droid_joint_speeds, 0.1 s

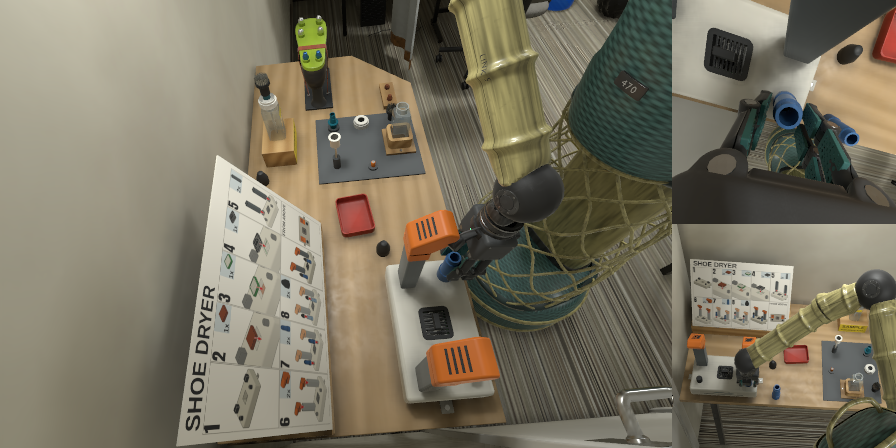R joints 121 3 52 113 -81 -51 116, 594 136 124, 17 -4 -99, -29 -96 -1, 42. Torso joints 670. Base. Camera 878 317 754, -13 -49 -86, -93 36 -7

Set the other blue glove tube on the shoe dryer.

[0.19, 0.10, 0.18, 0.08, 0.22, -0.15, -0.11, 0.62, 0.003, 0.000, 0.000, 0.00]
